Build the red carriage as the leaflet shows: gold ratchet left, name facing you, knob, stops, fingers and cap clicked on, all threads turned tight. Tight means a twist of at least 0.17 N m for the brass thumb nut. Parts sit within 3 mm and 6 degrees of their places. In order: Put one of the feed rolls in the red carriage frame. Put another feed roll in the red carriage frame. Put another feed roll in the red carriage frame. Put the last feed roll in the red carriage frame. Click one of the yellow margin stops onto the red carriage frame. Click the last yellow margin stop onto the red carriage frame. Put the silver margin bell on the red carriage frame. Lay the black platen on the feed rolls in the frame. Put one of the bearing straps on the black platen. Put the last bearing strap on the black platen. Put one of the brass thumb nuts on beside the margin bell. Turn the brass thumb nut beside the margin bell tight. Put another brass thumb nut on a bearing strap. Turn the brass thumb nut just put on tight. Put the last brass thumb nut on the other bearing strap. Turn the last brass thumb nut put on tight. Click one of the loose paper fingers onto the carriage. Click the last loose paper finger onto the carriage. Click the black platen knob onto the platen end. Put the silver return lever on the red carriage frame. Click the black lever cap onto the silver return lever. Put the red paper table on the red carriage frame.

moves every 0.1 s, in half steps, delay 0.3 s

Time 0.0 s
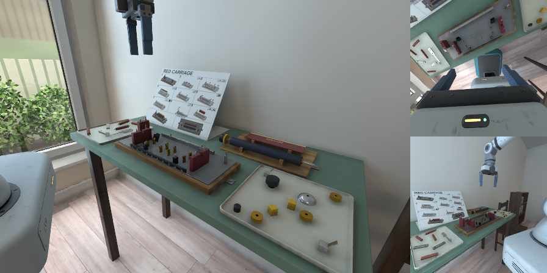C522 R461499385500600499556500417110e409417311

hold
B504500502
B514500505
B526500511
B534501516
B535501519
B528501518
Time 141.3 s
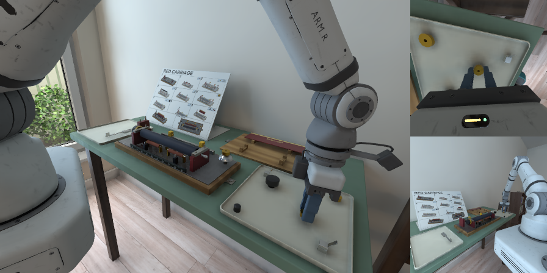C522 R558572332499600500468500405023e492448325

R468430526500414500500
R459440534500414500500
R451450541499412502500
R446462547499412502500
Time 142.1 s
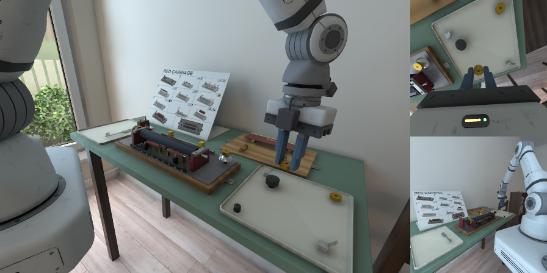C522 R544550344499600499572500431023e473433329

R437496552500414500500
R437498552500414500500
R437500552499412502500
R437500552500412500500
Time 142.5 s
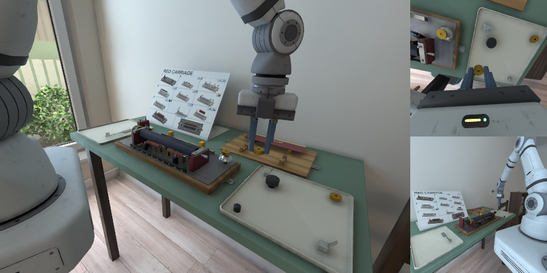C522 R532548354500600499599500485023e464428332

R437502552502412501500
R437502552502414501500
R437504552500414500500
R440506552500416500500
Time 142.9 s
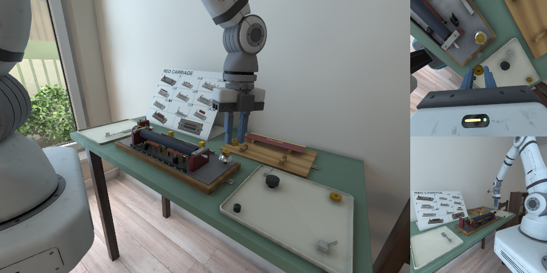C522 R519548365500600499590500544023e457426335

R445510546500420503500
R462518534500442503500
R478522519500466500500
R491516505500486500500
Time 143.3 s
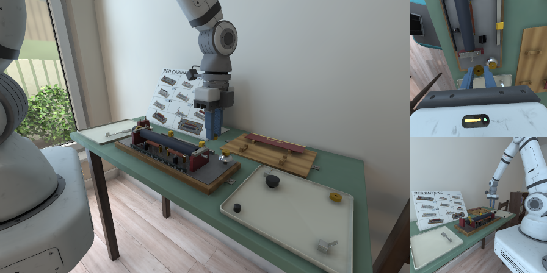C522 R507549375500600499550501586023e452425339

R497506500
hold
hold
hold
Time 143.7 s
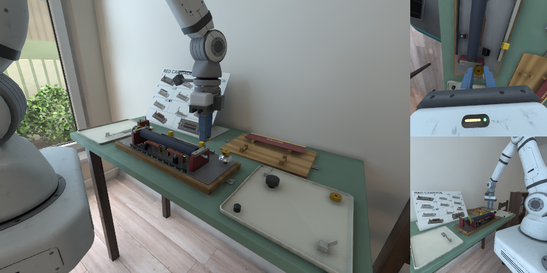C522 R504552377500600499536501593023e452425341

R500506500
R501512498
R501516498
R500512500501500498500
R500508500
hold
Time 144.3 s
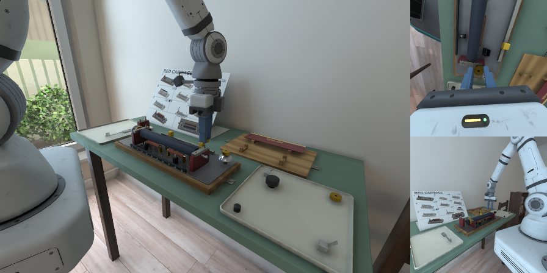C522 R504554377500600499536501593023e454426342

R500500500
hold
hold
R500506500
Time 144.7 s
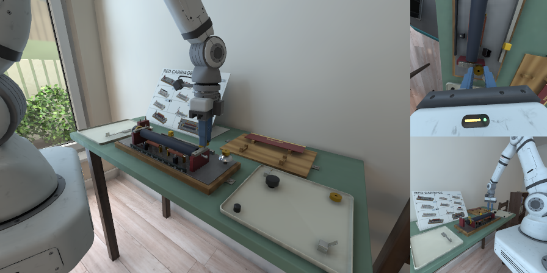C522 R504555377500600499536501593023e454426342

R500510500500506500500
R500508500500542500500
R499502502500584500500
R499502502500608500500
R499502502502612501500
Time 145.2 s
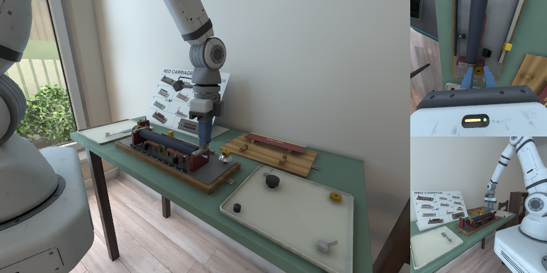C522 R504556377500600499539501592023e455426342

R499502502502614501500
R500502503500614500500
R500502503500614500500
R500502503500614500500
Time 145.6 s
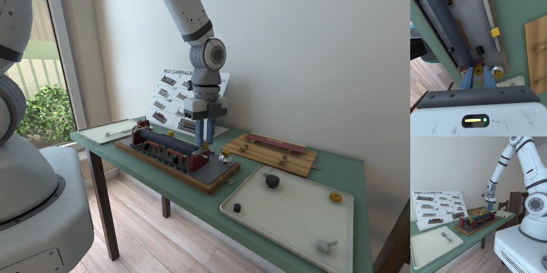C522 R504557377500600499590501543023e455427342

R500502503501614498500
R500502503501614498500
R500502503501614498500
R500502503500614500500
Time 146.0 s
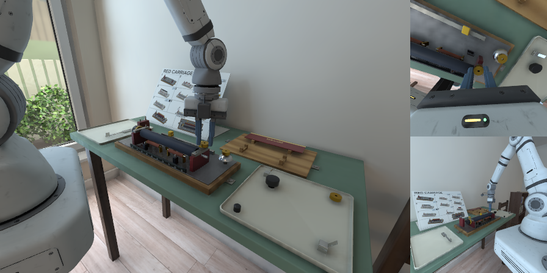C522 R504557377499600499594500466023e455427342

R500502503502612501500
R500502503502612501500
R500502503501614498500
R500502503501614498500
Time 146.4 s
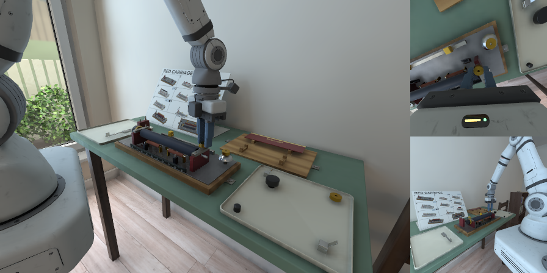C522 R504557377499600499543500410023e455427342

R502502501500614500500
R502502501502614501500
R502502501500614500500
R502502501500614500500
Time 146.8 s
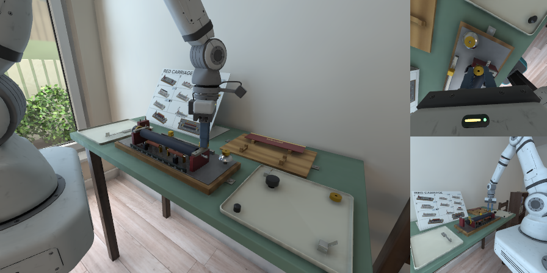C522 R504557377499600500468499405023e455427342

R502502501501614498500
R502502501501614498500
R502500501500614500500
R502500501500614500500
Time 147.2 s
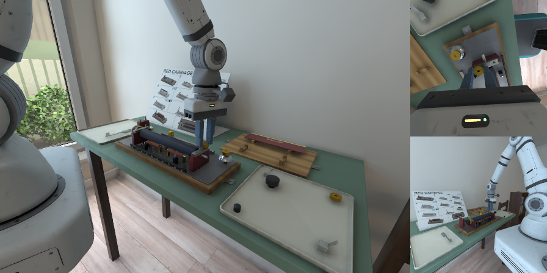C522 R504557377499600500410499456023e455427342

R502500501500612500500
R502500501501606498500
R502500501501570498500
hold
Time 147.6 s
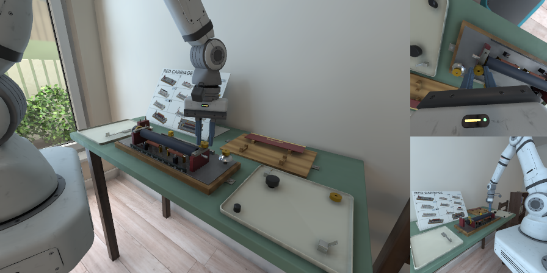C522 R504557377500600500405500532023e455427342

hold
R502500501500500500500
hold
hold
